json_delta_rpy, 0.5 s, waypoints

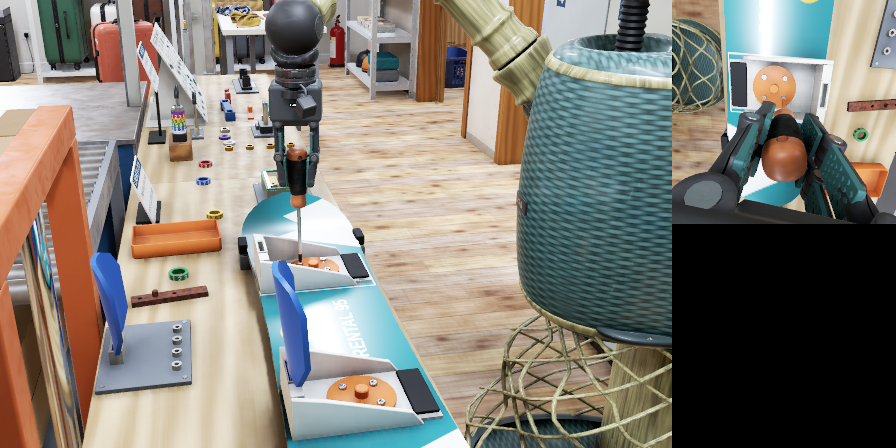R 604 97 220, 0 0 -100, 100 -5 0, 30. Base. Camera 570 1203 600, -2 -92 -39, -100 2 0

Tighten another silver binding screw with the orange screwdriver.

{"arm": {"position": {"x": 0.6, "y": -0.6, "z": 4.4}, "rotation": {"roll": 0.1, "pitch": 0.3, "yaw": 53.8}, "grip": 0.19}, "base": {"forward": 0.1, "left": 0.0, "turn_left": 0.0}}
